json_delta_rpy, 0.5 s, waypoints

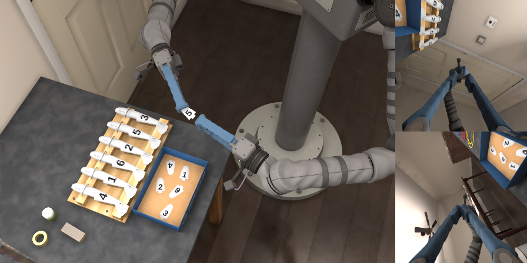R 568 51 239, 23 96 -12, -22 -7 -97, 0. L 550 129 235, 30 -96 1, 22 7 97, 22. Camera 837 631 1217, -23 -44 -87, -84 54 -5

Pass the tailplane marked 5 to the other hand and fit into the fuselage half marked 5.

{"right": {"position": {"x": 5.7, "y": -3.0, "z": -4.9}, "rotation": {"roll": -5.4, "pitch": 1.4, "yaw": -2.7}}, "left": {"position": {"x": -7.3, "y": 23.8, "z": 0.2}, "rotation": {"roll": 0.0, "pitch": 0.0, "yaw": -0.1}}}
